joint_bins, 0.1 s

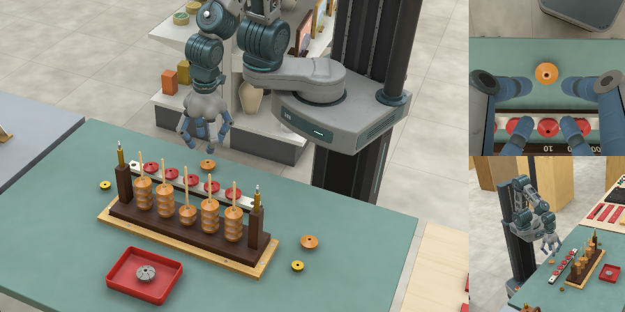R joints 51 -59 2 138 0 40 -56, 421 -89 106, 1 0 -100, 42 91 0, 54, tips 0 -36 157, 37 0 158, 0 36 158, -36 0 158. Torso joints 590. Base. Camera 1262 828 1044, -56 -54 -62, -70 71 1

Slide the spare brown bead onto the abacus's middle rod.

134 120 138 126 128 120 130 85 128 128 128 128 128 128 128 128 128 128 128 128 128 128 128 128
